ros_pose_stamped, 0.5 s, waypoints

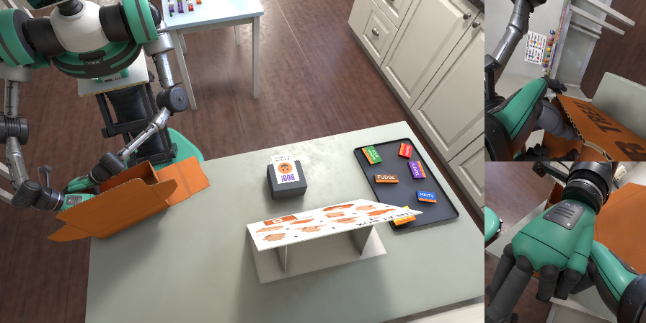R 556 -117 42, 8 -4 -100, 7 100 -3, 35, tips 14 19 125, 24 69 125, 6 69 125, -10 41 70, -21 39 60. L 507 -162 44, 43 -39 -81, 40 89 -22, 90, tips 16 8 124, 24 -97 125, 6 -97 125, -10 -40 65, -22 -39 60. Base. Camera 1030 303 927, -50 11 -86, 28 96 -4
right_pose: {position: {x: 0.5558, y: -0.1172, z: 0.0421}, orientation: {x: 0.033, y: 0.999, z: -0.017, w: 0.039}}
right_gripper: {position: 0.0355}
right_thumb: {thumb_x: 0.0137, thumb_y: 0.0187, thumb_z: 0.1250}
right_index: {index_x: 0.0241, index_y: 0.0691, index_z: 0.1252}
right_middle: {middle_x: 0.0059, middle_y: 0.0691, middle_z: 0.1250}
right_ring: {ring_x: -0.0100, ring_y: 0.0408, ring_z: 0.0704}
right_little: {little_x: -0.0213, little_y: 0.0392, little_z: 0.0597}
left_pose: {position: {x: 0.5075, y: -0.1622, z: 0.0442}, orientation: {x: 0.167, y: 0.937, z: -0.164, w: 0.260}}
left_gripper: {position: 0.0904}
left_thumb: {thumb_x: 0.0164, thumb_y: 0.0082, thumb_z: 0.1235}
left_index: {index_x: 0.0237, index_y: -0.0972, index_z: 0.1252}
left_middle: {middle_x: 0.0062, middle_y: -0.0972, middle_z: 0.1253}
left_ring: {ring_x: -0.0096, ring_y: -0.0401, ring_z: 0.0652}
left_little: {little_x: -0.0216, little_y: -0.0393, little_z: 0.0600}
base: {forward: 0.0000, left: 0.0000, turn_left: 0.000}

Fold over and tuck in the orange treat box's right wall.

right_pose: {position: {x: 0.5560, y: -0.1183, z: 0.0247}, orientation: {x: 0.034, y: 0.999, z: -0.011, w: 0.016}}
right_gripper: {position: 0.0239}
right_thumb: {thumb_x: 0.0163, thumb_y: 0.0334, thumb_z: 0.1228}
right_index: {index_x: 0.0241, index_y: 0.0690, index_z: 0.1252}
right_middle: {middle_x: 0.0059, middle_y: 0.0690, middle_z: 0.1249}
right_ring: {ring_x: -0.0108, ring_y: 0.0439, ring_z: 0.0801}
right_little: {little_x: -0.0217, little_y: 0.0394, little_z: 0.0588}
left_pose: {position: {x: 0.5115, y: -0.1760, z: 0.0388}, orientation: {x: 0.171, y: 0.934, z: -0.177, w: 0.257}}
left_gripper: {position: 0.0751}
left_thumb: {thumb_x: 0.0104, thumb_y: -0.0218, thumb_z: 0.1256}
left_index: {index_x: 0.0237, index_y: -0.0977, index_z: 0.1253}
left_middle: {middle_x: 0.0062, middle_y: -0.0974, middle_z: 0.1253}
left_ring: {ring_x: -0.0098, ring_y: -0.0385, ring_z: 0.0645}
left_little: {little_x: -0.0215, little_y: -0.0393, little_z: 0.0600}
base: {forward: 0.0001, left: -0.0002, turn_left: 0.000}
